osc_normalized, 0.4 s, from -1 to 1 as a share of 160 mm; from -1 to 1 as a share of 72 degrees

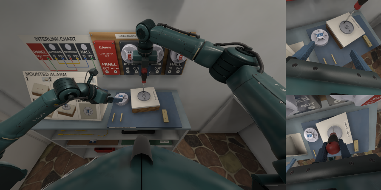R 568 -12 1062, 17 2 -99, 2 -100 -1, 32. L 462 155 994, 56 -42 -71, -59 -81 2, 105. Base. Head -1 45. Camera 109 -1 1349, 71 -1 -71, -1 -100 0

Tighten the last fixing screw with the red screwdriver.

[0.006, 0.007, 0.006, 0.115, 0.017, -0.689, 1.00, 0.000, 0.000, 0.000, 0.000, 0.000, 0.000, -0.91, 0.000, 0.000, 0.000, 0.000, 0.000]
